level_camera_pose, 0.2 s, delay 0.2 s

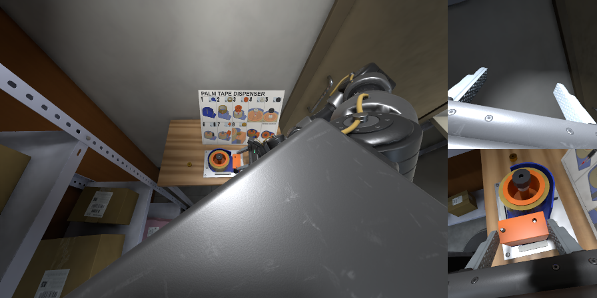R 78 668 322, -70 72 2, 2 0 100, 78. L -4 -270 394, 46 2 89, 71 60 -38, 110. Base. Head -36 60. Camera 748, 0 87 50, 100 0 0
R519667331430572502502500600078 L499432348546502589571560462110 B500500500 E500500

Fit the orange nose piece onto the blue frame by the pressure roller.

R519669331430572502502500600068 L499433348
